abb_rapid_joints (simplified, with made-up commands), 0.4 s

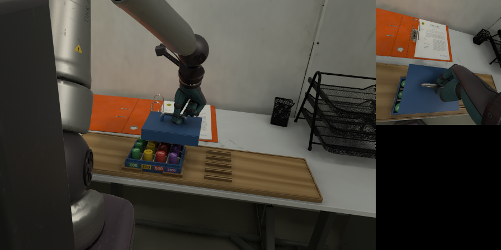R joints -2 38 -40 98 -126 -40 151, 542 -178 152, -13 33 -93, 82 -49 -29, 0, tips 15 45 122, 24 49 125, 6 46 123, -10 43 56, -22 42 51. Torso joints 626. Base. Camera -276 -153 538, 90 -7 -44, -3 -100 8
MoveAbsJ [-2.5,37.8,-39.6,97.9,-126.5,-40.5,151.2], v10, fine, tool0;
g_MoveTo 0.0;
Set_thumb [15.3,45.1,122.2];
Set_index [24.4,49.2,125.0];
Set_middle [5.8,46.3,123.5];
Set_ring [-10.4,43.3,55.6];
Set_little [-21.9,41.8,51.1];
Set_torso [625.8];
Set_base [0.0,0.0,0.0];

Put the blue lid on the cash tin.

MoveAbsJ [-7.3,36.3,-39.9,102.9,-126.5,-37.7,152.3], v100, fine, tool0;
Set_thumb [20.3,78.1,102.2];
Set_index [17.4,30.1,115.0];
Set_middle [4.4,34.2,116.1];
Set_ring [-10.6,43.7,55.3];
Set_little [-21.2,41.0,51.9];
